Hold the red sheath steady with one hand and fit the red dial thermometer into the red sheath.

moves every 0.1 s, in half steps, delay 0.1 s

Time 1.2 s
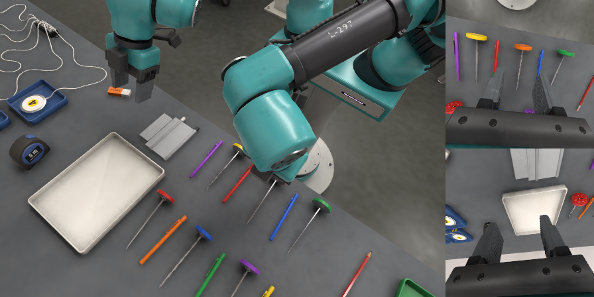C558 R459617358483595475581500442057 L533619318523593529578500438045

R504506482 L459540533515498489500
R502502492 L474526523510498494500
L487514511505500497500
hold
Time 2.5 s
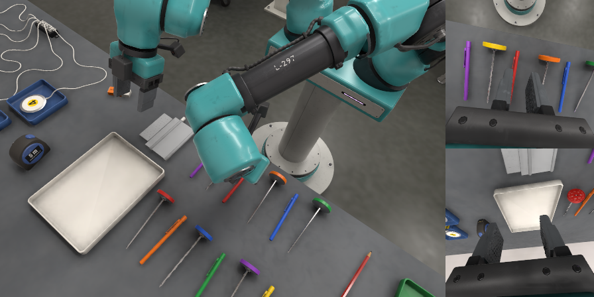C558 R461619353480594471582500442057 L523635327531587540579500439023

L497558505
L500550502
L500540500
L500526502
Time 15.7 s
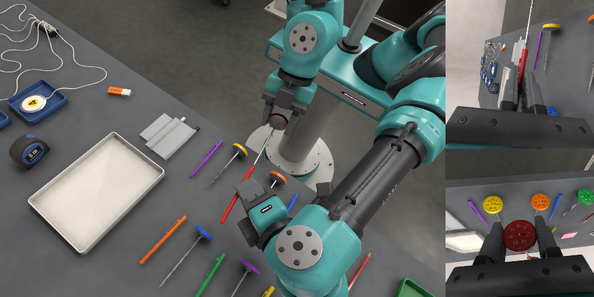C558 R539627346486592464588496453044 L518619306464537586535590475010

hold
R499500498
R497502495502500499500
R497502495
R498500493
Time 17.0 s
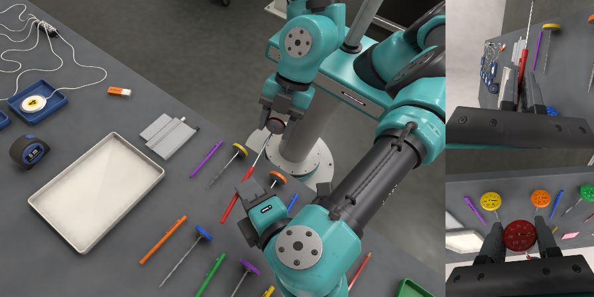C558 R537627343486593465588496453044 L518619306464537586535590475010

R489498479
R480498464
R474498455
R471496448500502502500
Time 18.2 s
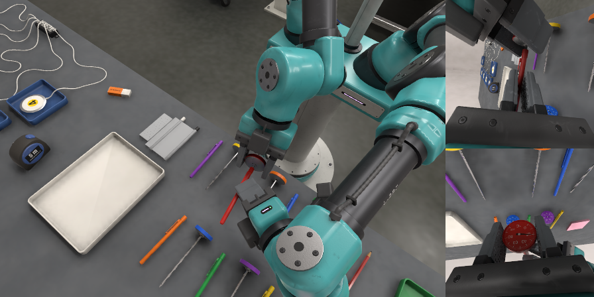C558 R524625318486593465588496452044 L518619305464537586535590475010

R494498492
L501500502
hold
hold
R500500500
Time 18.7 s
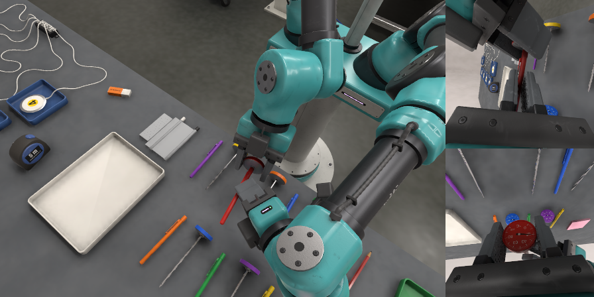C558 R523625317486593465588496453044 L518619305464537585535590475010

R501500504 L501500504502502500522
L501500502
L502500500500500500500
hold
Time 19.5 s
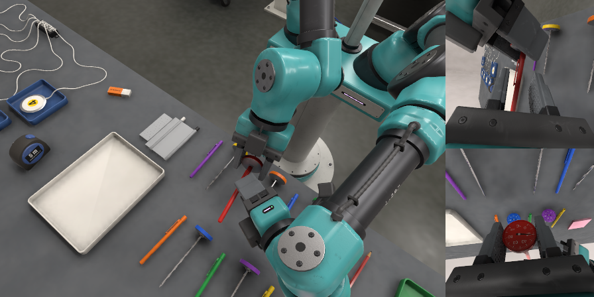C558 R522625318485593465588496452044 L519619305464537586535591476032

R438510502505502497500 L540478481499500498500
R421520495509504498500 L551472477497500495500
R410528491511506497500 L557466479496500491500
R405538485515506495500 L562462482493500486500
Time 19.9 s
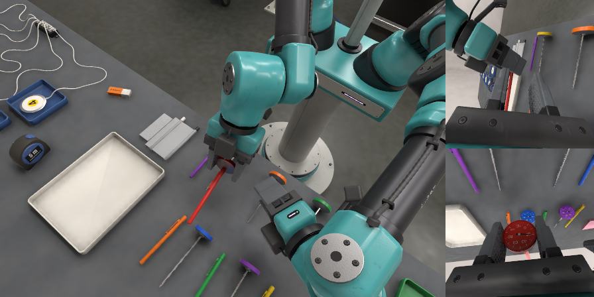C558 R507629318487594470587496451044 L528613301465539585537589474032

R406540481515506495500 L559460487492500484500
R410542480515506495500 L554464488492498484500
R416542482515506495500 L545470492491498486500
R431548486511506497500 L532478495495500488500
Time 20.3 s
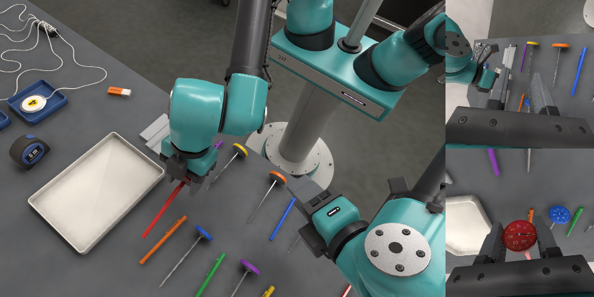C558 R487637314490598481585498447044 L540606299469547582547583470032

R451552490509504498500 L519486498496502493500
R473552493 L509496498
R488548497 L502498499500500498500
R496540499
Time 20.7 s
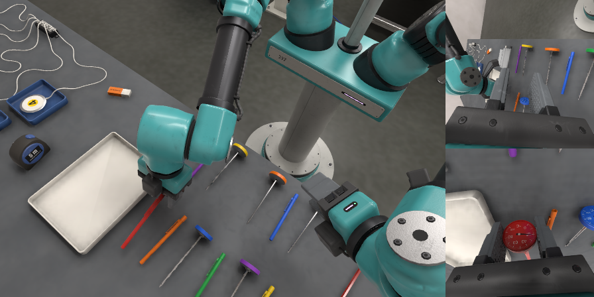C558 R478648312491599487583500445044 L544603298471551581551580468032

R500530500 L500500500500500500500
R500518500 L500500500
R500508500
hold
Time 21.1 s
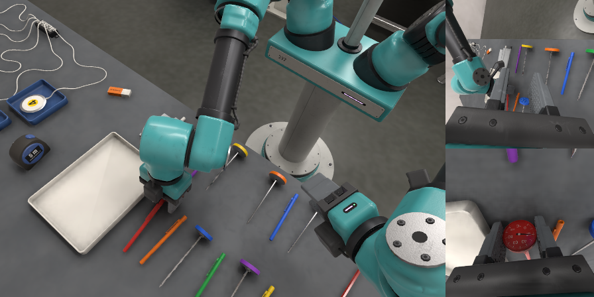C558 R478654311491599487583500445044 L544603298471551581551580468032

hold
R500500500502500499513
hold
R500500500500500500500
hold
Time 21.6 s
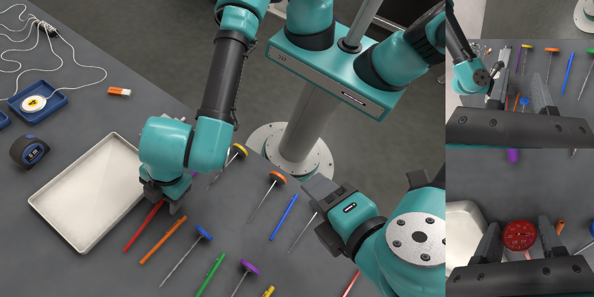C558 R478654311492599487583500445053 L544603298471551581551580468032

R500496500
R500488500
R500472502
R501456502
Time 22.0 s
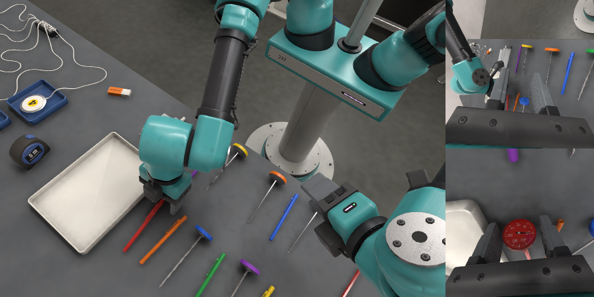C558 R478653312491599487583500445057 L544603298471551581551580468032

R502440507
R503426513
R501424521
R502432525
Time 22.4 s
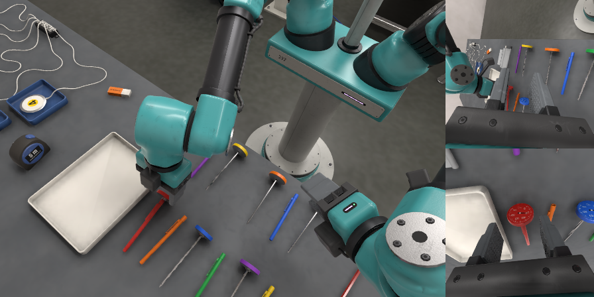C558 R478640313491599487583500445057 L544603298471551581551580468032

R501448523
R502466517
R502482509
R501492502
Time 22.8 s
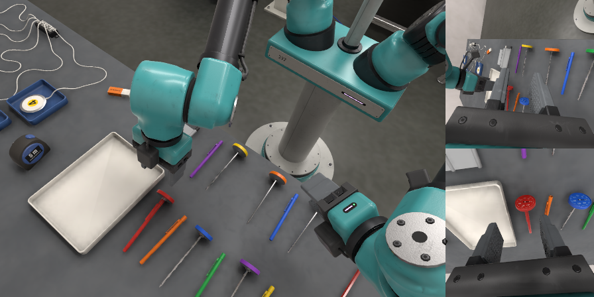C558 R479629317491599487583500445057 L544603298471551581551580468032

hold
hold
hold
hold
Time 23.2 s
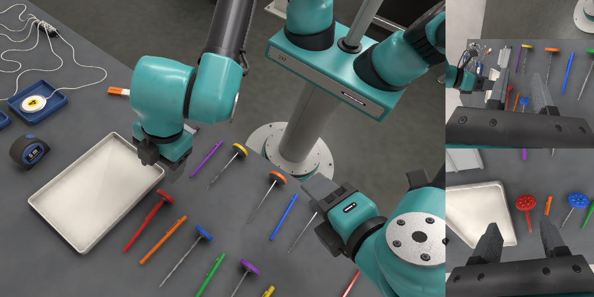C558 R479628318491599487583500445057 L544603298471551581551580468032

hold
hold
hold
hold
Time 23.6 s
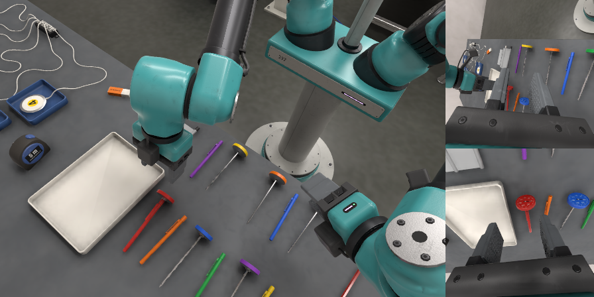C558 R479628318491599487583500445057 L544603298471551581551580468032

hold
hold
hold
hold
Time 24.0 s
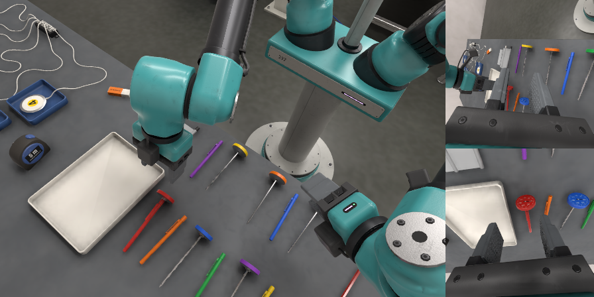C558 R479628318491599487583500445057 L544603298471551581551580468032

done
